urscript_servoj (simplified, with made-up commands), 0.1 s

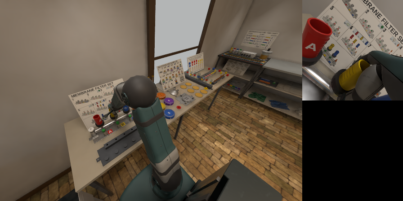R joints -1 20 117 0 0, 611 22 105, 9 0 -100, 100 1 9, 64, tips 15 6 124, 24 86 125, 7 86 125. Torso joints 549. Base. Head -38 41. Camera 6 121 709, 60 -47 -65, -62 -79 0
servoj([-0.0116, 0.3524, 2.0461, 0.0048, 0.0006])
rq_move(84)
set_thumb([0.015, 0.006, 0.124])
set_index([0.024, 0.086, 0.125])
set_middle([0.007, 0.086, 0.125])
set_torso([0.549])
set_base([0.000, 0.000, 0.0000])
set_head([-0.6644, 0.7112])

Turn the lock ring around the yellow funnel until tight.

servoj([-0.0530, 0.3711, 2.0095, 0.0477, -0.0027])
rq_move(86)
set_thumb([0.015, 0.008, 0.124])
set_middle([0.007, 0.085, 0.125])
set_base([0.000, 0.000, 0.0001])
